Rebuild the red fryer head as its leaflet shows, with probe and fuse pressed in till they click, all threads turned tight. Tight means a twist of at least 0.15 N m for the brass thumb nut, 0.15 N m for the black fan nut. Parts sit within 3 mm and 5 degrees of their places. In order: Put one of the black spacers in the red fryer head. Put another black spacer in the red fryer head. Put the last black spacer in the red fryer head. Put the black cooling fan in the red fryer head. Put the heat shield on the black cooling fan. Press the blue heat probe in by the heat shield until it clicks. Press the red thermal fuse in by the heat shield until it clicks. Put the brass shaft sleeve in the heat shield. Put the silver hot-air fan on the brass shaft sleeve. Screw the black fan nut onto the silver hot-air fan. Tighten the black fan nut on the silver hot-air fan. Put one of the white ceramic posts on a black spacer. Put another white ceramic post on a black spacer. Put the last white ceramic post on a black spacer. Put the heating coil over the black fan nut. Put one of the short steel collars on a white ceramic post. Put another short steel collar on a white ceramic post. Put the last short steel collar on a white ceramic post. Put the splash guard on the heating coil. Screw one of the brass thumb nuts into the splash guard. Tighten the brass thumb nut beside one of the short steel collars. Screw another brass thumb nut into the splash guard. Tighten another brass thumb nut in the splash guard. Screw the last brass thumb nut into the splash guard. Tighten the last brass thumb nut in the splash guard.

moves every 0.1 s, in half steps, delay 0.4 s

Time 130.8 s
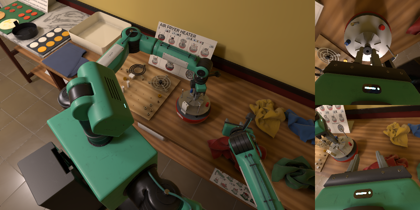C554 R589696367523559577596500471052e591673234 L554717421499600501487500401025e468650455

L499500496500608500500
L499500496500608500500
L499500496500610500500e504510499
L499500496500610500500
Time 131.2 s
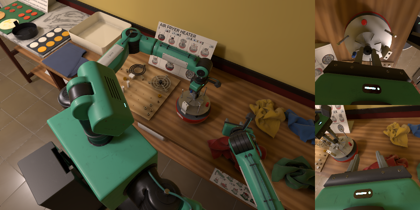C554 R589696367523559577596500471052e591673234 L554717421500600501420501439025e468652455

L499500496500610500500e506506498
L498500494500610500500
L498500494501610501500
L496500496501610501500e506508498
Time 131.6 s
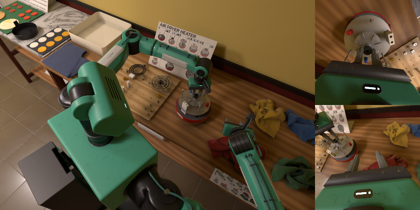C554 R589696367523559577596500471052e591673234 L555717421501600500401501513025e468653455

L496500496500610500500
L496500496500608500500e506506498
L496500496501602501500
L495500497501566501500
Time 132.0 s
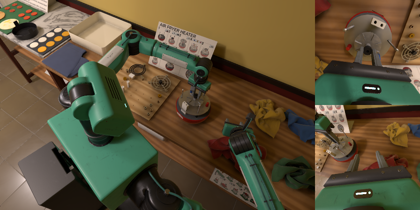C554 R589696367523559577596500471052e591673234 L555717421501600500440501580025e468654455

L496500498500526500500
hold
hold
L496500498500500500510
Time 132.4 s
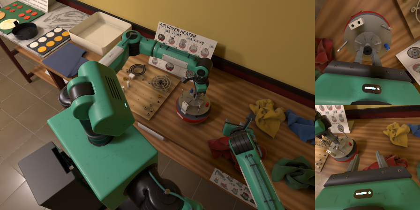C554 R589696367523559577596500471052e591673234 L555717421500600499508501600025e468655455

L496500498500500500509
hold
hold
L496498501500492500500
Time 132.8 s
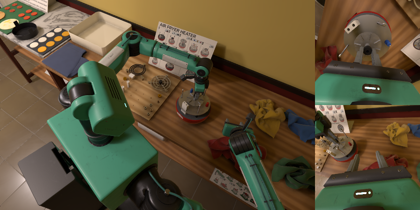C554 R589696367523559577596500471052e591673234 L555717421500600499513501599025e468655455

L496498501500456500500e501496499
L497498500500416500500
L497496500500394500500e503492497
L497496500500390500500
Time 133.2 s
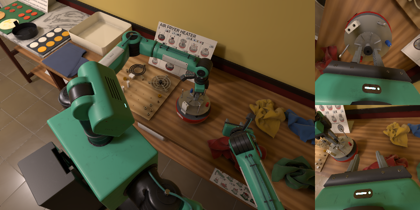C554 R589696367523559577596500471052e591673234 L555718421500600499513501599034e468656455

L497498500500390500500
L497498500500388500500e501496499
L496498501501388499500
L497498500501390499500e503490497
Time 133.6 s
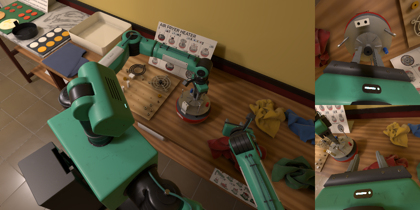C554 R589696367523559577596500471052e591673234 L555717421500600500454500589034e468654455

L497500500499390499500
L497498500499390499500
L496498501500390500500e501498499
L494498500500390500500
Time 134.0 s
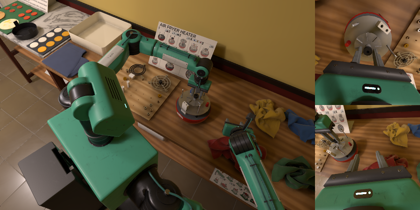C554 R589696367523559577596500471052e591673234 L555717421500600500404500528034e468653455

L497496500500388500500e504490496
L497498500500388500500
L497498500500390500500
L496498498500390500500e503494497
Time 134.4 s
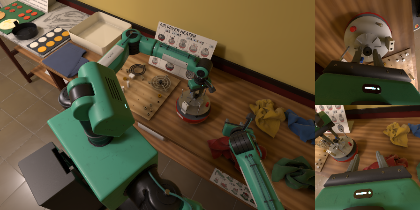C554 R589696367523559577596500471052e591673234 L555717421500600501413501450034e468652455

L497498500500390500500
L499496499500390497500e503492497
L499498499500390497500
L497498500500390500500e504492496
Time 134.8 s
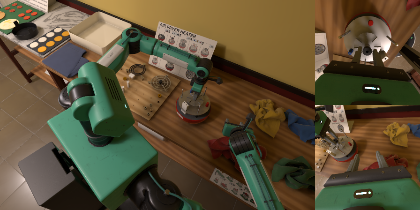C554 R589696367523559577596500471052e591673234 L554717421499600501476501403034e468650454

L497500500499390501500
L497498500500388500500e504490496
L497498500500388497500
L497496500500390497500
